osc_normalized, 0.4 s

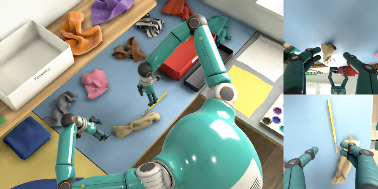R 437 -146 77, 0 0 -100, -98 19 0, 57, tips 0 -42 146, 12 32 147, -12 32 147. L 483 124 81, -21 -54 -81, 93 -37 1, 58, tips 0 42 146, 12 -33 147, -12 -34 147. Base. Camera -264 627 1614, 39 -41 -82, -76 -65 -4

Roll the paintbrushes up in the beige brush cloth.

[-0.081, 0.039, 0.032, 0.005, -0.003, -0.074, 0.31, 0.000, 0.027, -0.003, 0.000, -0.027, -0.003, 0.000, -0.023, -0.002, -0.091, -0.128, 0.043, 0.196, -0.085, 0.003, 0.25, 0.000, -0.028, 0.000, 0.000, 0.006, -0.003, 0.000, 0.018, -0.003, 0.000, 0.000, 0.000]
